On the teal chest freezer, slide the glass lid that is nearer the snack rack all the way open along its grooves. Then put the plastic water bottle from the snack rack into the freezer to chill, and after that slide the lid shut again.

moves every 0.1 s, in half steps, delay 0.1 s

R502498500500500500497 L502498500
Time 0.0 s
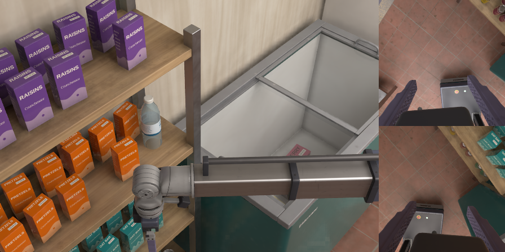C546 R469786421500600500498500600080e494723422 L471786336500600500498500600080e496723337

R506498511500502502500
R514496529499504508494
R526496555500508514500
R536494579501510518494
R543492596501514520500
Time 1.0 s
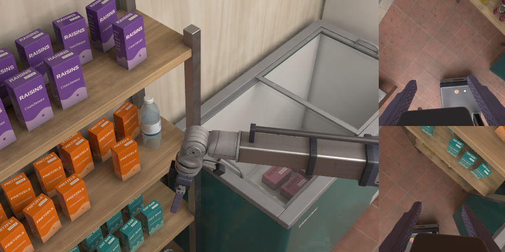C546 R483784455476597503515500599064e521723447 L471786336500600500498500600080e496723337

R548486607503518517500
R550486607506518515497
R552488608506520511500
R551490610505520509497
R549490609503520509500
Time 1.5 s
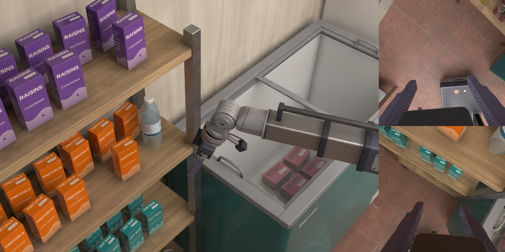C546 R495782482465593511531500595055e540723465 L471786336500600500498500600080e496723337

R550492607503520507497
R552492608503522505500
R554494608502522502496
R554494608502522502500
R552494608502522502500
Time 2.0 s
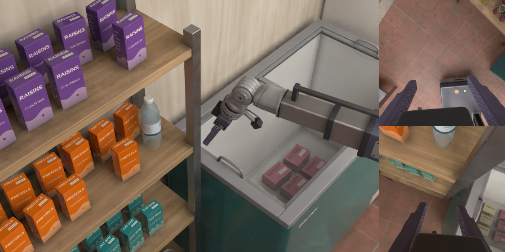C546 R508780510463591519547501588048e552723483 L471786336500600500498500600080e496723337

R552494606504522503500
R552492608505522505500
R552490606505522505500
R550490603505520505500
R543490588505518505500
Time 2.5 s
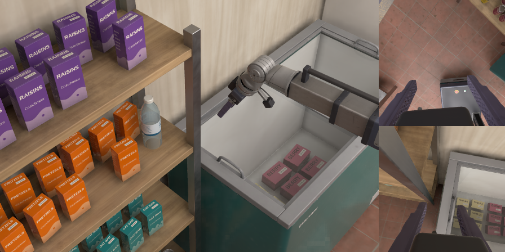C546 R521779537465589528563500578048e561723502 L471786336500600500498500600080e496723337

R532492566504514503500
R518494537504508503500
hold
R502496500
hold
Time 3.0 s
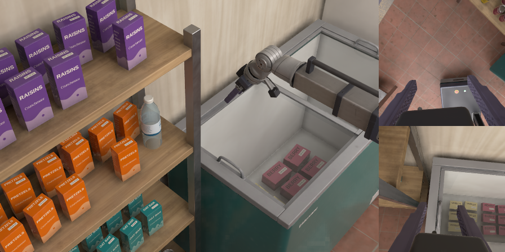C546 R526778550465587533569500572048e566723511 L471786336500600500498500600080e496723337

hold
R502498498
hold
hold
R503498496
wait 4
R500502498 L502502498
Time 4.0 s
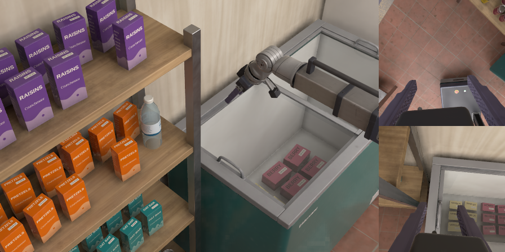C546 R526778549465587534569500572048e567723511 L471786336500600500498500600080e496723337

R502510498e500512500 L502510498e500512500
R502518500e500520500 L500518498e500520500
R502526500e500528502 L500526498e500528500
R500534498e500536500 L500534498e500536500
R500544498e498542502 L502544498e500542500
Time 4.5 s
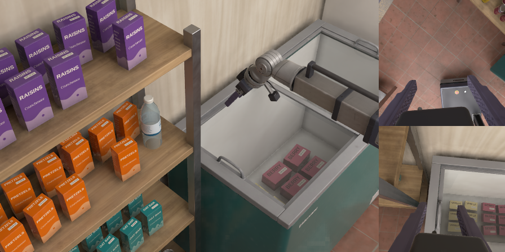C546 R527783549465587534569500572048e567727511 L471790336500600500498500600080e496727337

R500550498e495546503 L502550498e500546500
R502556498e495548505 L500556500e500548500
R502558498e495548505 L500558500e500548500
R500556500e495548503 L500558500e500548500
R500556500e497548504 L502560498e502548500
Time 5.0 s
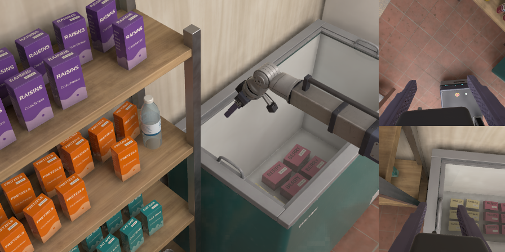C546 R527794549466588533569500572048e566739511 L471801336500600500498500600080e496739337

R502552498e498548502 L502558498e500548500
R502554498e498548502 L502560498e500548500
R502554498e498548502 L500560498e500548500
R500554498e498548502 L500560498e500548500
R500554498e498548502 L500560498e500548500
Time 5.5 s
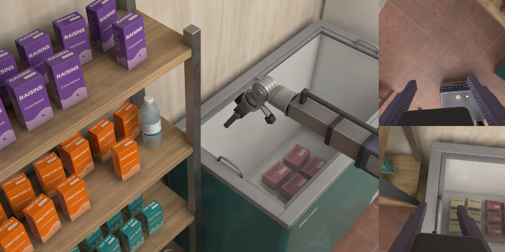C546 R527807549466588532569500572048e566751511 L471814336500600500498500600080e496751337

R500554498e498546502 L502560498e500546500
R502556498e498548502 L502560498e500548500
R502552498e500548502 L502558500e500548500
R500552500e500548502 L500558500e500548500
R500552500e498548502 L500558500e500548500
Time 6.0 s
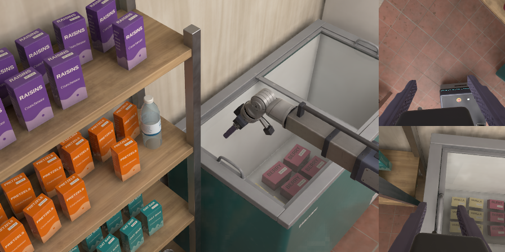C546 R527820549466588533569500572048e566764511 L471828336500600500498500600080e496764337

R500554500e498548502 L500558498e500548500
R502554498e498548502 L500558498e500548500
R502556498e498548502 L500560498e500548500
R502554498e498548502 L502560498e500548500
R500556498e498548502 L502560498e502548500
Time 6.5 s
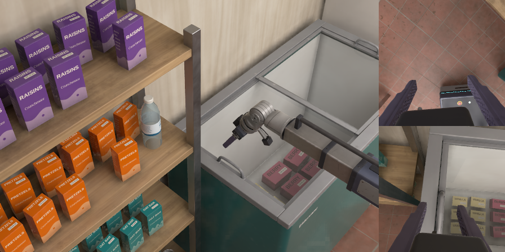C546 R527833549466588532569500572048e566776511 L471840336500600500498500600080e496776337

R500552498e498548500 L502558498e500548500
R500552498e500546500 L500558500e500546500
R502554498e500548502 L500558500e500548500
R500554500e498548502 L500558500e500548500
R500554500e498548502 L502558498e500548500
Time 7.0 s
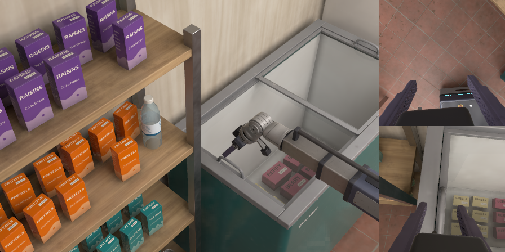C546 R527844549466588533569500572048e566789511 L471851336500600500498500600080e496789337

R500554500e498548502 L502558498e500548500
R502550498e500548500 L500556498e500548500
R502544498e505548497 L500548498e500548500
R502536498e505540495 L500540500e500540500
R500524498e502528498 L502526500e500528500
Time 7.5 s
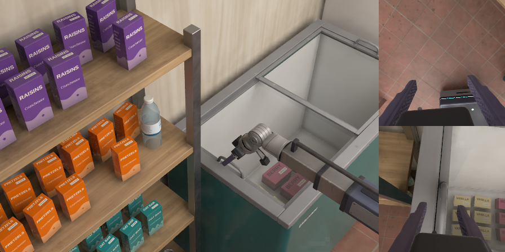C546 R527857549465588533569500572048e566801511 L471865336500600500498500600080e496801337

R500512500e500514500 L502512500e500514500
hold
L500498498
hold
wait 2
R502502500496500497484
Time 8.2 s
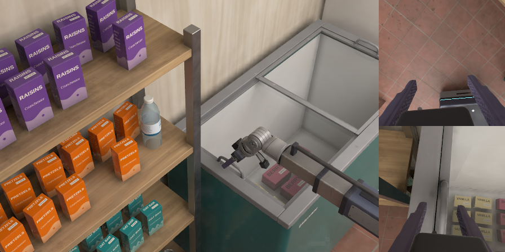C546 R526860549465587534569500572048e567805511 L471868336500600500498500600080e496805337

R502508500493500493500
R502510502491500491500
R502508502493500493500
R502504502497500495500
R502500500498500498500
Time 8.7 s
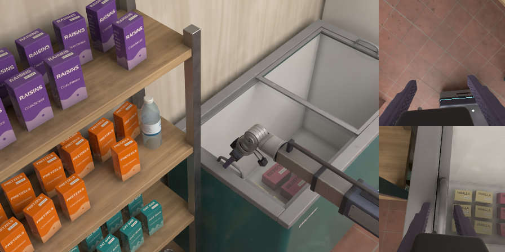C546 R527862550470591529569500572032e564805514 L471868336500600500498500600080e496805337

hold
R502498498500500500468
hold
hold
hold
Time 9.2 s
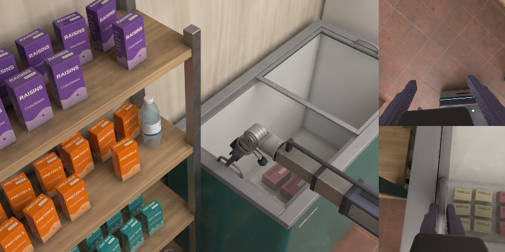C546 R527862550470591528569500572011e563805515 L471868336500600500498500600080e496805337

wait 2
R502498500
R512498512
R524498524
R545498546
R561498562
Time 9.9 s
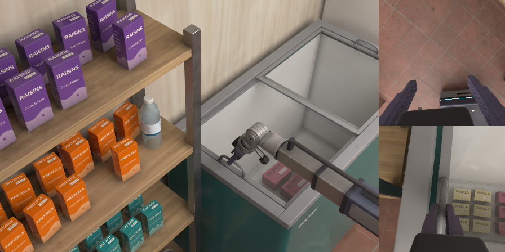C546 R528862552470591528569500572011e565805516 L471868336500600500498500600080e496805336

R575498577
R580498582
R582498584
R583498586
R583498586
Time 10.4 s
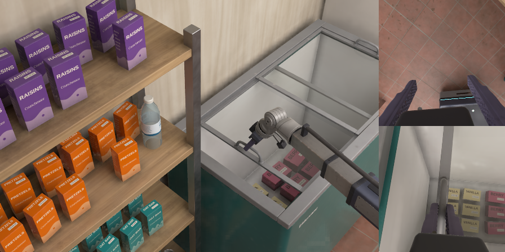C546 R545862569470591528569501573011e579805531 L471868336500600500498500600080e496805337

R583498586
R580498584
R580498584
R580498584
R582496584
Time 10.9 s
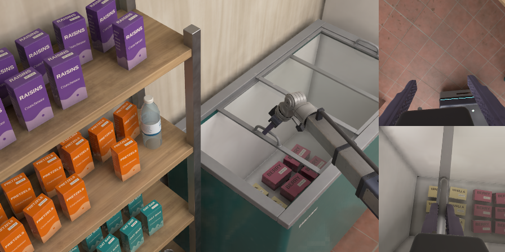C546 R567862592470591527569501573011e595805550 L471868336500600500498500600080e496805336

R582496584
R582496584
R580498582
R575498577
R561498562
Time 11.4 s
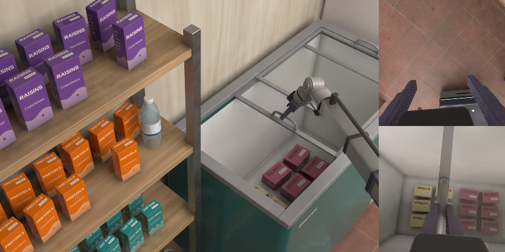C546 R584862610470591527569501573011e611805569 L471868336500600500498500600080e496805336

R547498548
R529498531
R519498519
R512498514
R512498512
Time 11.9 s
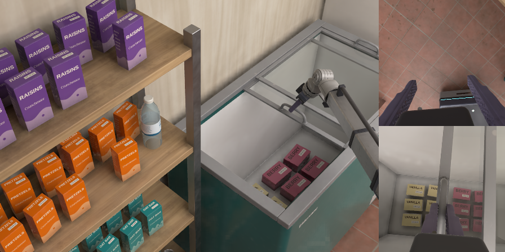C546 R595862621470591528569501573011e619805579 L471868336500600500498500600080e496805337

hold
hold
R504496503502502500533
R502496502
hold
hold
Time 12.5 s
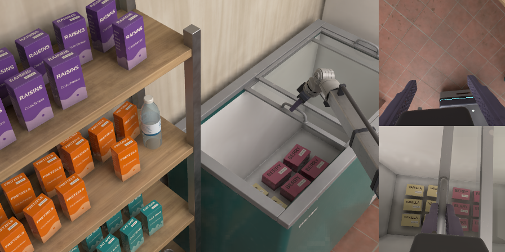C546 R596862622470591528569501572014e620805580 L471868336500600500498500600080e496805337

hold
hold
R499498496
hold
hold
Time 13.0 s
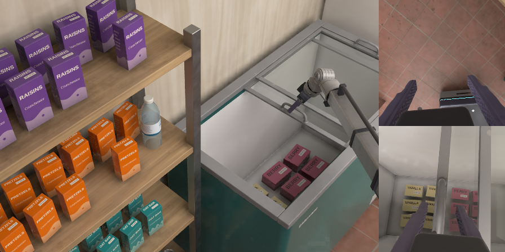C546 R596862623470591528569500572044e620805580 L471868336500600500498500600080e496805337

hold
hold
R500492500 L500494500
R500486498e500490500 L500488500e500490500
R500478498e500480500 L500480498e500480500
R500470498e500472500 L500472498e500472500
